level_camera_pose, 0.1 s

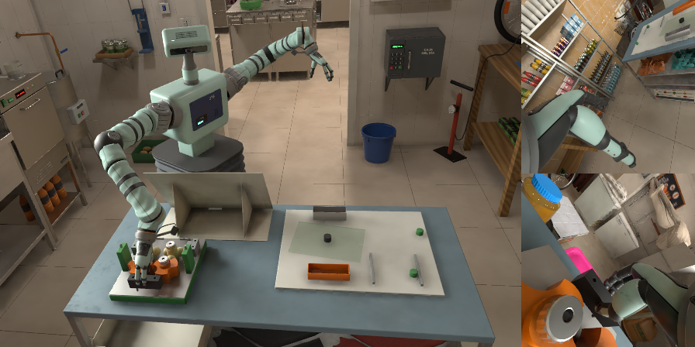R -434 919 921, -20 98 -8, -9 -10 -99, 18, tips 13 23 104, 20 54 105, 4 54 105. L 217 673 1877, 0 100 0, -78 0 63, 81, tips 13 10 103, 18 -89 104, 3 -89 105. Base. Camera 1003, -5 53 85, 100 9 0
R392730480480598492491490401018t500500500i500500500m500500500 L554668719500600500422500563081t500500500i500500500m500500500 B500500500

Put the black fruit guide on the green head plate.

R392730480480598492491490401004t502525490i499489496m500486494
